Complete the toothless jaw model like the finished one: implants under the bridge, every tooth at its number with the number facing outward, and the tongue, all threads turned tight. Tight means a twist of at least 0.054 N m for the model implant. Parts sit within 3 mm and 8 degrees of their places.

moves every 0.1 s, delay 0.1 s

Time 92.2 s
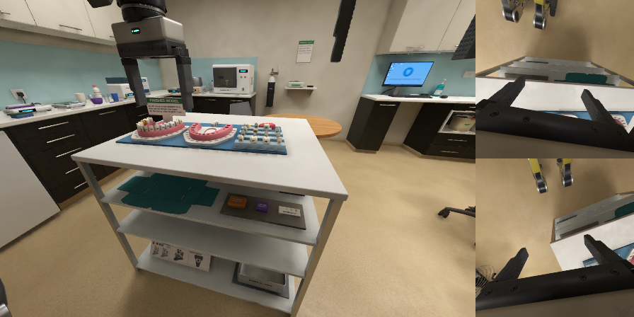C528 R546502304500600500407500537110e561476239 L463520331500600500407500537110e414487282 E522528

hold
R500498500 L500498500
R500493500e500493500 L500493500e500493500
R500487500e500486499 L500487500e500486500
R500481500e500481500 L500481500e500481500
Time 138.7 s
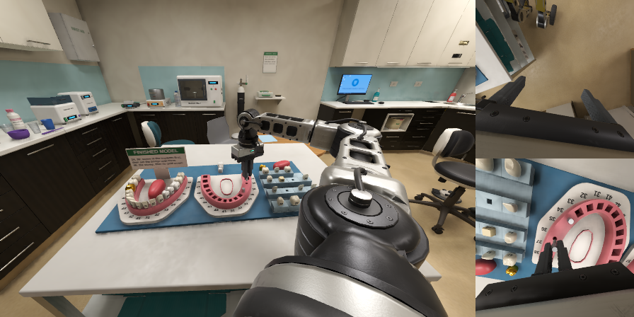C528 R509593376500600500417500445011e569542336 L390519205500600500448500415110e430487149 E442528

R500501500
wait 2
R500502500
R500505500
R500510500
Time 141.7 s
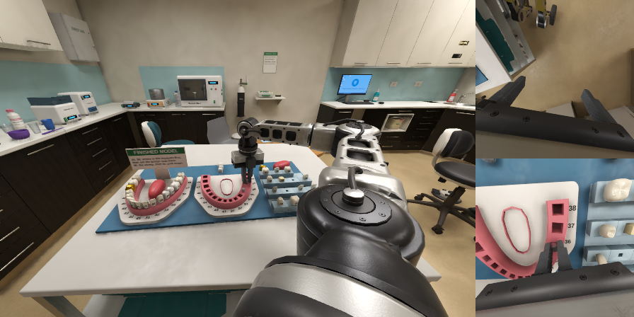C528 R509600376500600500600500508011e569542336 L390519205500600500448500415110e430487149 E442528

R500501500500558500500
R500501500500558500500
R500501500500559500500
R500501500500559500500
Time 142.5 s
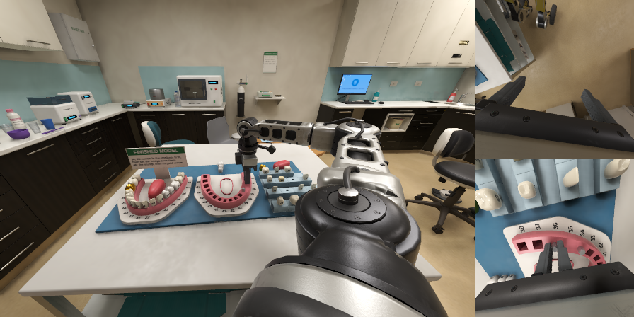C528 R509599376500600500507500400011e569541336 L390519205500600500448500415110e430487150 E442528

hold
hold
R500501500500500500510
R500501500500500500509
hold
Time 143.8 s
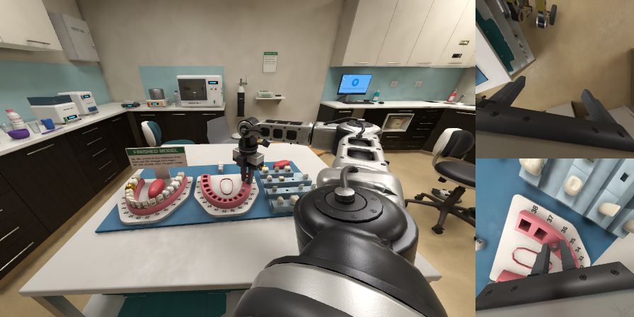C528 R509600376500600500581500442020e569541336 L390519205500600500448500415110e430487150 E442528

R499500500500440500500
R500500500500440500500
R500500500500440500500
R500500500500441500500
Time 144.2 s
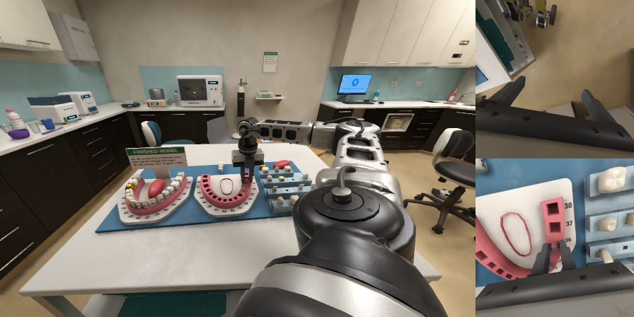C528 R509600376500600500592500538020e569540336 L390519205500600500448500415110e430487150 E442528

R500500500500441500500
R500500500500440500500e501502501
R500500500500440501500
R500500500500440501500
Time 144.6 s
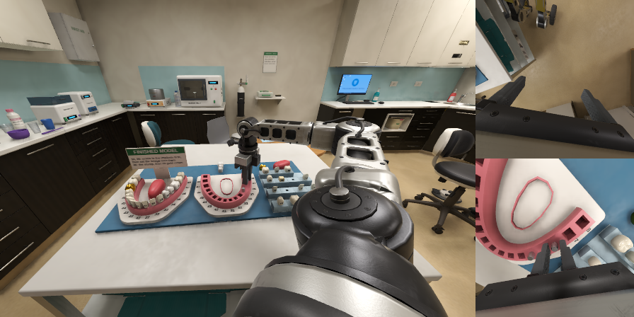C528 R509599376500600500538500592020e568540336 L390519205500600500448500415110e430487150 E442528

R500500500500441500500
R500500500500441500500
R500500500500440500500
R500500500500440500500
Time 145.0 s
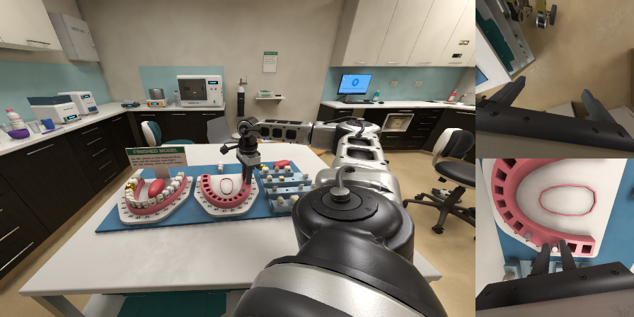C528 R509599376500600500452500588020e569540336 L390519205500600500448500415110e430487150 E442528

R500500500500440500500
R500500500500440500500
R500500500500441500500e500503500 Le500499500
R500500500500454500488
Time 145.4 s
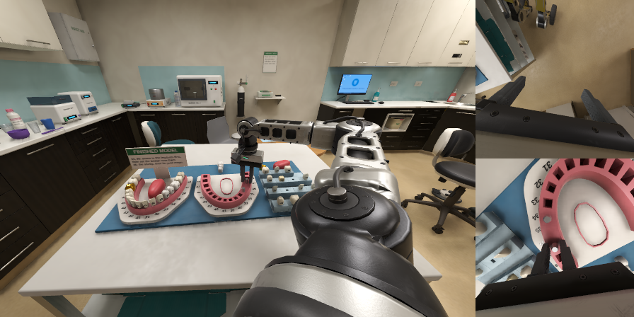C528 R509599376500600500401500516020e569540336 L390519205500600500448500415110e430487150 E442528

R499500500500477500500
R500501500
hold
R500501500500514500500
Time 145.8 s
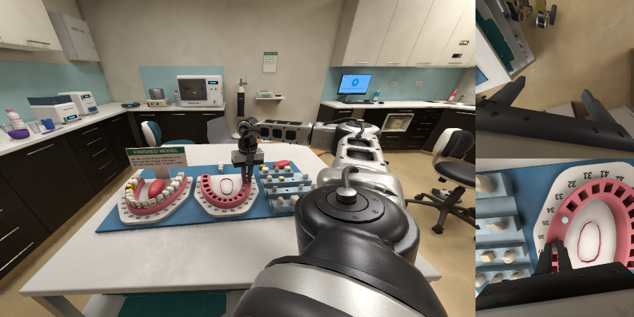C528 R509599376500600500403500474012e569541336 L390519205500600500448500415110e430487150 E442528

R500501500500538500500
R500501500500554500500
R500501500500559500500
R500501500500559500500
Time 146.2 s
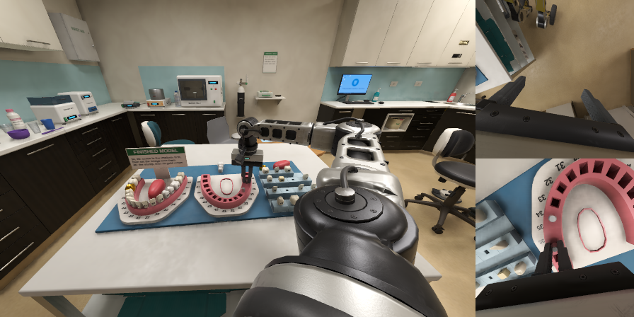C528 R509599376500600500402500522012e569541336 L390519205500600500448500415110e430487150 E442528

R500501500500559500500
R500501500500560500500
R500501500500560500500
R500501500500560500500
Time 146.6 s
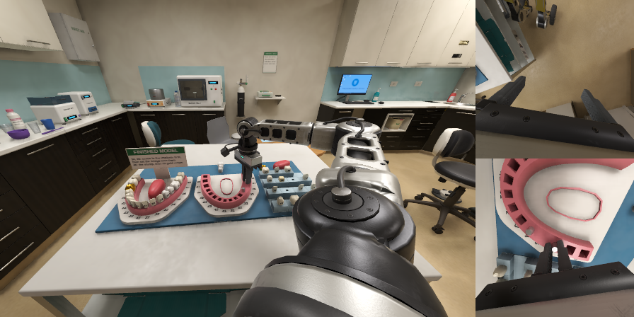C528 R508600376500600500467500594012e569540336 L390519205500600500448500415110e430487150 E442528

R500501500500560500500
R500501500500560500500e500502501
R500501500500559500500
R500501500500559500500
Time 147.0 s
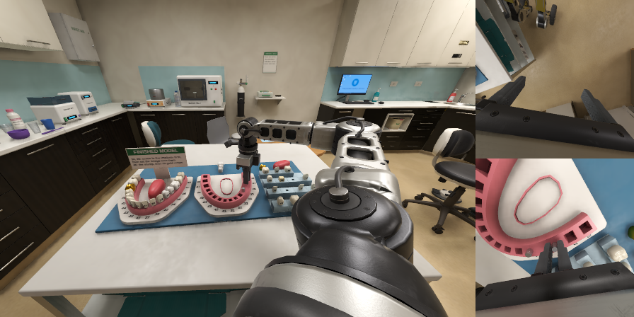C528 R509599376500600500543500590012e569540336 L390519205500600500448500415110e430487150 E442528

R500501500500560500500
R500501500500560500500
R500501500500560500500
R500501500500560500500
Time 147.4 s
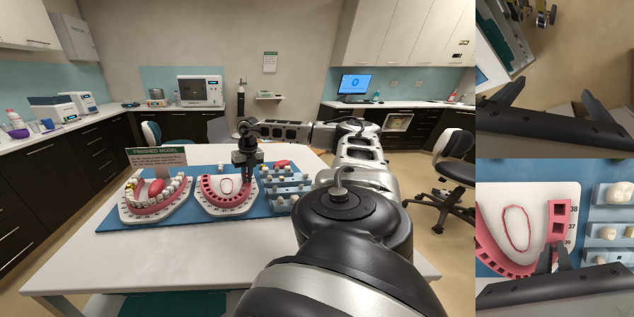C528 R509599376500600500599500511012e569540336 L390519205500600500448500415110e430487150 E442528

R500500500500559500500
R500500500500559500500e501503500 Le500499500
R500500500500560500500
R500500500500560500500
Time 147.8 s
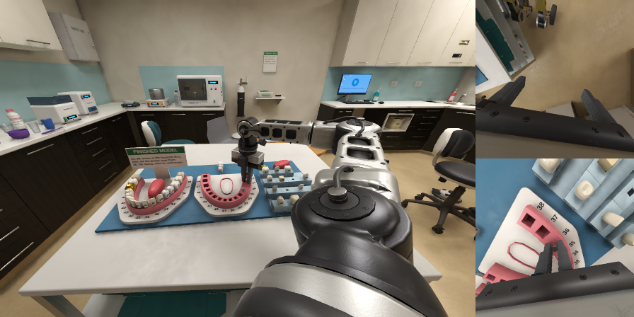C528 R509600376500600500578500438012e569540336 L390519205500600500448500415110e430487150 E442528

R500500500500560500500
R500500500500546500500
R500500500500522500500
R500500500500506500500
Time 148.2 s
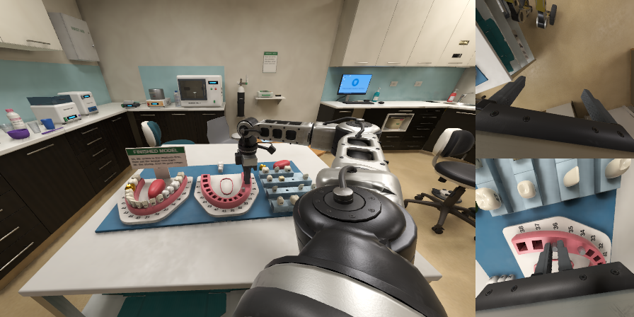C528 R509600376500600500508500400012e569541336 L390519205500600500448500415110e430487150 E442528

hold
hold
R500500500500500500510
R500500500500500500508
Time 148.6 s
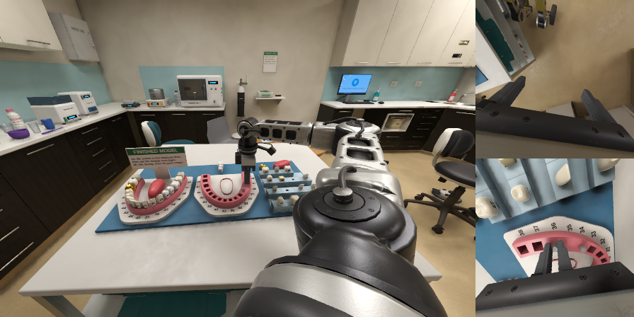C528 R509600376500600500502500400012e569541336 L390519205500600500448500415110e430487150 E442528

hold
hold
R500500500500486500500
R500500500500463500500
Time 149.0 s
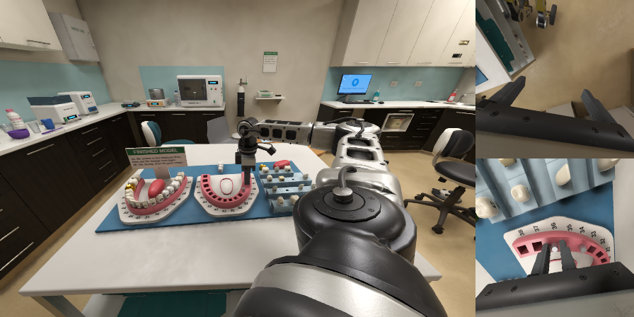C528 R509600376500600500505500400020e569541336 L390519205500600500448500415110e430487150 E442528

R500500500500446500500
R500500500500441500500
R500500500500441500500
R500500500500440500500
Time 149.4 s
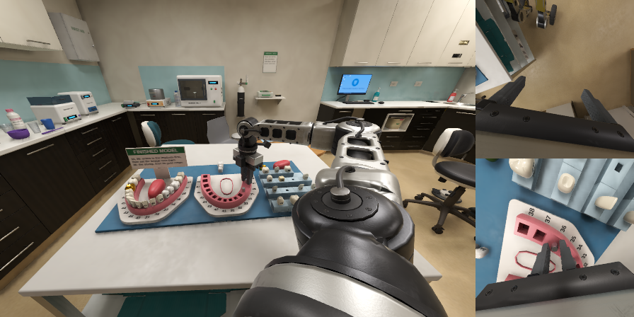C528 R509600376500600500581500442020e568540336 L390519205500600500448500415110e430487150 E442528

R500500500500440500500
R500500500500441500500
R500500500500441500500e501503500
R500500500500440500500
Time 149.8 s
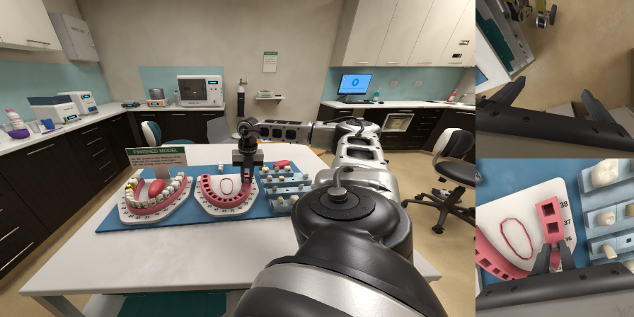C528 R509599376500600500596500527020e568540336 L390519205500600500448500415110e430487150 E442528

R500500500500440500500
R500500500500440500500
R500500500500440500500
R500500500500440500500
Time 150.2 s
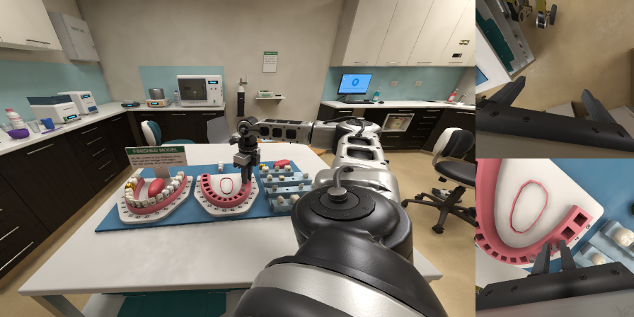C528 R509599376500600500548500588020e569540336 L390518205500600500448500415110e430486150 E442528

R500500500500441500500
R500500500500441500500
R500500500500440500500
R500500500500440500500
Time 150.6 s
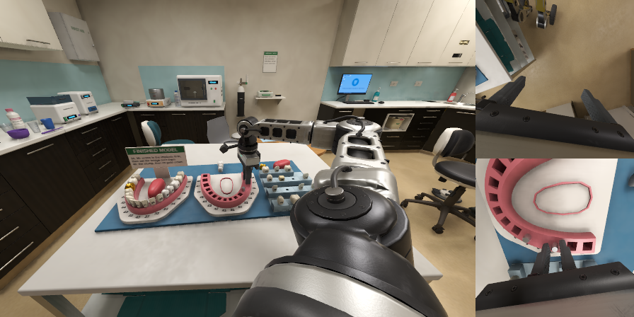C528 R509599376500600500462500592020e569540336 L390518205500600500448500415110e430486150 E442528

R500500500500441500500
R500500500500441500500
R500500500500440500500e500504500 Le500499500
R500500500500440500500
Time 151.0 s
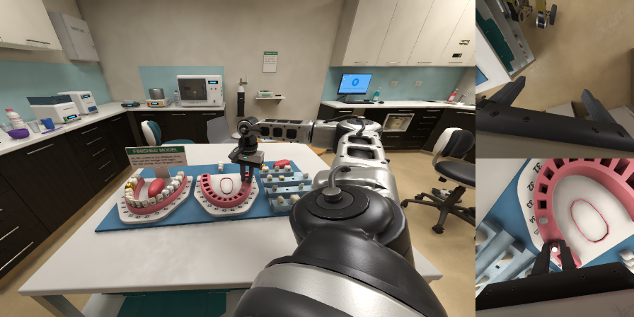C528 R509599376500600500401500517020e569540336 L390518205500600500448500415110e430487150 E442528

R500500500500454500489
R501501500500478499500
R500500500500494499500
hold
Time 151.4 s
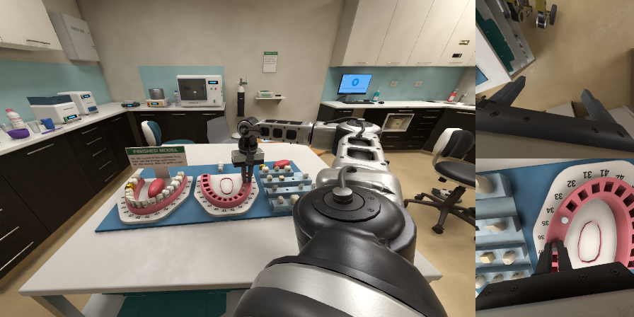C528 R509599376500600500403500475012e569540336 L390518205500600500448500415110e430487150 E442528

R500500500500514500500
R500500500500538500500
R500500500500554500500
R500500500500559500500
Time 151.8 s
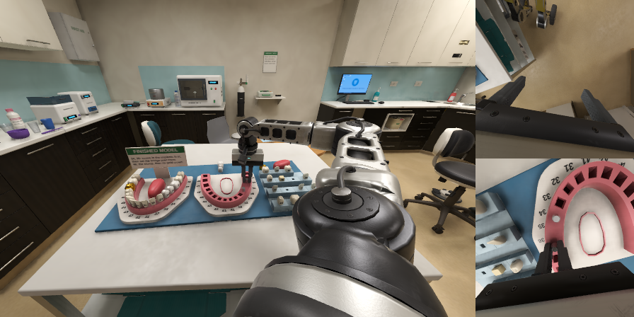C528 R509599376500600500402500522012e569540336 L390518205500600500448500415110e430487150 E442528

R500500500500559500500
R500500500500559500500
R500500500500560500500
R500500500500560500500
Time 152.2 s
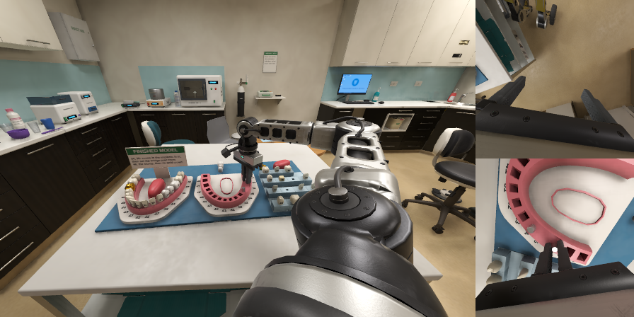C528 R508599376500600500456500590012e568540336 L390518205500600500448500415110e430487150 E442528

R500500500500560500500
R500500500500560500500
R501500500500560500500
R501500500500559500500
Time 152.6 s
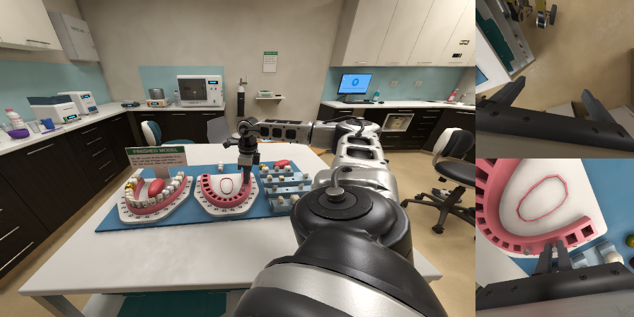C528 R509599376500600500543500590012e569540336 L390518205500600500448500415110e430487150 E442528

R500500500500559500500e501503500 Le500499500
R500500500500560500500
R500500500500560500500
R500500500500560500500
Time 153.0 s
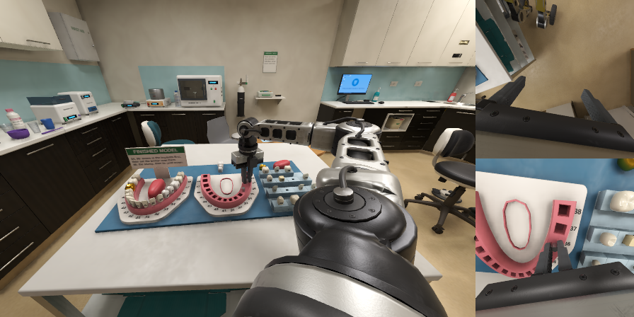C528 R508600376500600500594500533012e569541336 L390519205500600500448500415110e430487150 E442528

R500500500500560500500
R500500500500559500500
R500500500500559500500
R500500500500560500500
